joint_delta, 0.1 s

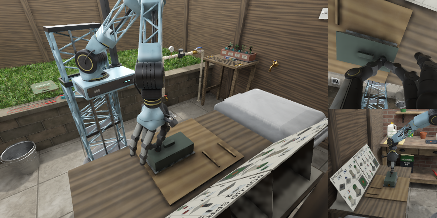R joints -35 45 -55 109 49 52 44, 684 -54 980, 1 2 -100, 2 -100 -2, 5, tips 0 -13 175, 30 94 176, 0 16 177, -30 95 176. Torso joints 545. Camera 1068 -360 1434, -63 57 -52, 69 73 -3

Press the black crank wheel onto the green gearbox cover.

R498496497499496504503495t500513494i500501500m500480492r500501500
